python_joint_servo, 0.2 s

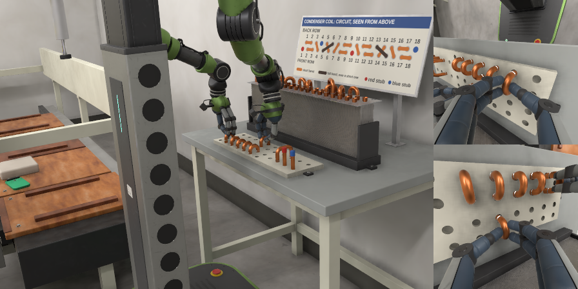R joints -42 4 61 -11 -75 -44, 343 50 51, 0 43 -90, -1 90 43, 7, tips 0 -13 145, 12 11 146, -12 12 146. L joints 4 -21 83 -11 -62 -88, 270 183 50, 1 -50 -86, -1 86 -50, 7, tips 0 13 145, 12 -11 146, -12 -11 147. Torso joints 834. Base. Camera -520 -1291 522, 43 86 -29, 88 -46 -7
right.servo_j([-0.741, 0.065, 1.062, -0.199, -1.304, -0.769])
right.gripper.move(0.007)
right.move_thumb(0.000, -0.013, 0.145)
right.move_index(0.012, 0.011, 0.146)
right.move_middle(-0.012, 0.012, 0.146)
left.servo_j([0.066, -0.359, 1.446, -0.195, -1.084, -1.532])
left.gripper.move(0.007)
left.move_thumb(0.000, 0.013, 0.145)
left.move_index(0.012, -0.011, 0.146)
left.move_middle(-0.012, -0.011, 0.147)
torso.move(0.834)
base.move(0.000, 0.000, 0.000)

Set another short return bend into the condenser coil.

right.servo_j([-0.736, -0.003, 1.277, -0.175, -1.457, -0.747])
right.gripper.move(0.000)
right.move_thumb(0.000, -0.005, 0.141)
right.move_index(0.012, 0.006, 0.144)
right.move_middle(-0.012, 0.005, 0.144)
left.servo_j([0.071, -0.417, 1.621, -0.184, -1.210, -1.505])
left.gripper.move(0.000)
left.move_thumb(0.000, 0.004, 0.141)
left.move_index(0.012, -0.004, 0.144)
left.move_middle(-0.012, -0.003, 0.144)
